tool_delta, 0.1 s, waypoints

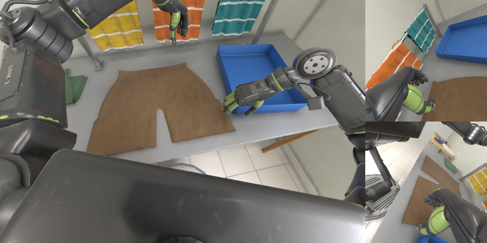R 206 392 244, 0 100 -2, -100 0 -1, 59, tips 15 12 125, 21 85 126, 4 85 125, -12 86 122, -27 85 110. L -15 277 526, -1 100 -1, -52 -1 -85, 54, tips 15 -15 124, 21 -82 126, 4 -85 125, -12 -86 122, -27 -88 109. Base. Head 10 62. Camera 507, 0 88 47, 100 0 0

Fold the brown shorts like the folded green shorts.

R500499509499500500504t500496500i500501500m500500500r500500500l500500499 L494476529501500511508t500506500i500497500m500500500r500500500l500498500 B500500500
